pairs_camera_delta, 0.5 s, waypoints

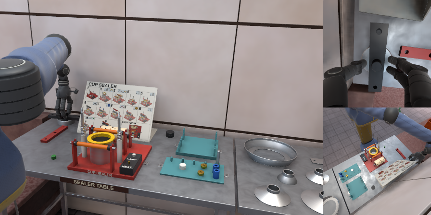R -578 35 1697, -4 95 32, -15 31 -94, 54, tips 0 -39 176, 15 38 178, -15 37 178. Base. Camera 659, 4 -95 -32

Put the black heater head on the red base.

position x=-1 y=+9 z=+3 rotation rx=+0.2 ry=+0.0 rz=+0.0 grip=-8 thumb thumb_x=+0 thumb_y=+5 thumb_z=+0 index index_x=+0 index_y=-5 index_z=+0 middle middle_x=+0 middle_y=-4 middle_z=+0 | base forward=+0 left=+0 turn_left=+0.0
